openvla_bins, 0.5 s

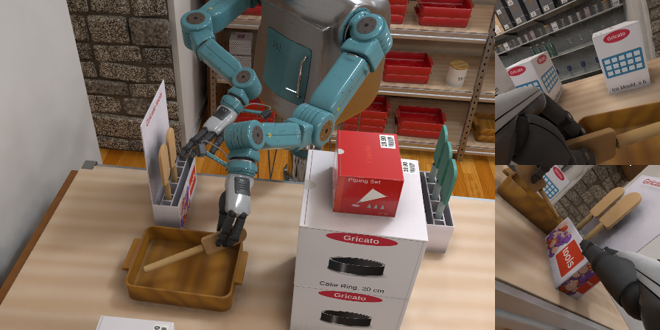R -103 -21 1409, -30 88 37, -53 17 -83, 30, tips 56 104 74, 27 143 96, 5 154 102. L -53 154 1109, -33 89 33, -28 -42 86, 1, tips 16 -37 124, 21 -53 126, 6 -53 125. Camera 2041, 0 -77 -64

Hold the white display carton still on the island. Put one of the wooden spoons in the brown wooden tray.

128 128 128 128 128 128 39 128 128 128 128 128 128 128 128 128 110 154 149 150 95 120 0 128 128 128 128 128 128 128 128 128
